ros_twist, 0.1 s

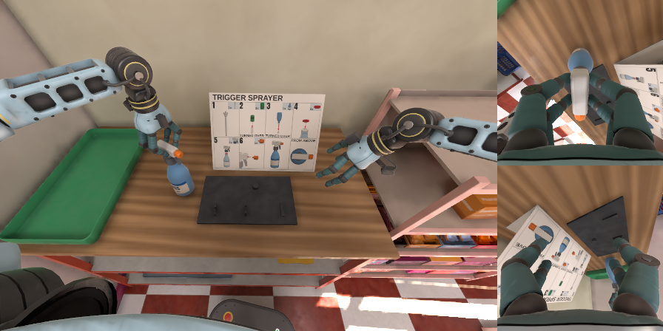R 530 -144 197, 15 48 -86, -95 32 1, 93, tips 19 -55 131, 19 55 131, -19 54 131, -19 -54 131. L 469 334 237, 0 0 -100, 94 -34 0, 17, tips 19 16 130, 19 -17 130, -19 -16 131, -19 17 130. Head 12 50. Camera 130 16 628, 63 13 -77, 21 -98 0

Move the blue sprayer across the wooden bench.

right_twist: {linear: {x: 0.000, y: 0.000, z: 0.000}, angular: {x: 0.00, y: 0.00, z: 0.00}}
right_gripper: {position: 0.093}
right_thumb: {thumb_x: 0.000, thumb_y: 0.000, thumb_z: 0.000}
right_index: {index_x: 0.000, index_y: 0.000, index_z: 0.000}
right_middle: {middle_x: 0.000, middle_y: 0.000, middle_z: 0.000}
right_ring: {ring_x: 0.000, ring_y: 0.000, ring_z: 0.000}
left_twist: {linear: {x: 0.005, y: -0.007, z: -0.001}, angular: {x: 0.00, y: 0.00, z: 0.00}}
left_gripper: {position: 0.002}
left_thumb: {thumb_x: 0.000, thumb_y: 0.000, thumb_z: 0.000}
left_index: {index_x: 0.000, index_y: 0.000, index_z: 0.000}
left_middle: {middle_x: 0.000, middle_y: 0.000, middle_z: 0.000}
left_ring: {ring_x: 0.000, ring_y: 0.000, ring_z: 0.000}
head: {pan: 0.00, tilt: 0.00}
